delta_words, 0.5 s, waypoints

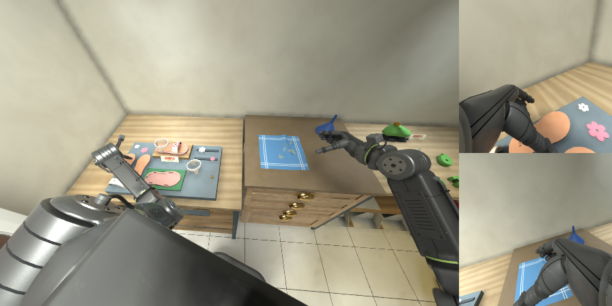R 312 385 360, -75 55 37, 46 5 88, 81, tips 13 -10 103, 18 89 104, 3 90 105, -11 90 102, -24 88 86. L -508 563 432, 3 88 47, 99 2 -11, 58, tips 13 9 104, 13 -86 105, 5 -37 63, -8 -33 56, -18 -33 50. Base. Camera 666, 0 78 63, 100 0 0

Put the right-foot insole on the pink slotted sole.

R right 0 L left 5 down 48 near 6 tipaway 0 close 16t500487501i500509501m500500500l500500501 B500500500
